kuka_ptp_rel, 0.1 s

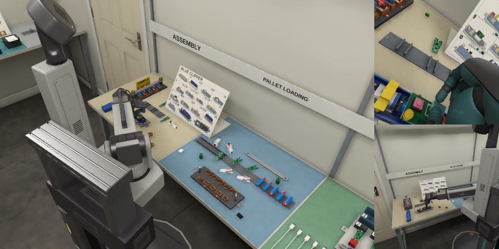R joints -51 79 80 -37 -65 82, 509 420 872, 2 6 -100, 95 -31 0, 0, tips 17 36 104, 19 58 104, 7 34 81, -8 30 74, -17 31 66. Torso joints 682. Base. Camera -532 -735 2065, 61 46 -65, 59 -81 -1

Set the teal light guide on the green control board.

PTP_REL {A1 0.18, A2 -0.22, A3 -1.1, A4 0.40, A5 0.97, A6 -1.78}
GRIP(0.6)
